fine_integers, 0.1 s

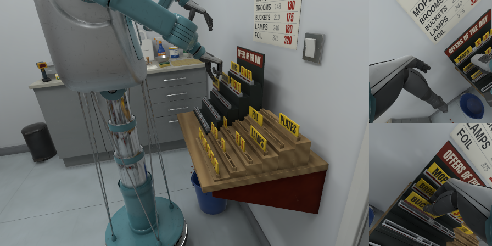R 463 61 180, 8 -1 -100, 99 -10 8, 0, tips 15 39 125, 16 54 126, 7 44 65. L 432 221 398, 0 0 -100, -100 0 0, 96, tips 15 12 123, 21 -106 124, 4 -106 125. Base. Camera 164 -1015 479, 11 90 -42, 98 -16 -9
46252,6084,18031,22848,20607,830,0,1512,3949,12479,1621,5407,12610,653,4393,6543,43234,22101,39788,-22217,22209,8,9600,1524,1201,12309,2116,-10567,12423,411,-10621,12529,0,0,0

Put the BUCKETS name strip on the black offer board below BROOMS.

46291,6129,17500,22835,20632,916,0,1599,4623,12245,1724,4789,12361,650,4394,6531,43238,22058,39782,-22219,22213,6,9600,1524,1201,12309,2116,-10567,12424,411,-10621,12529,2,1,0
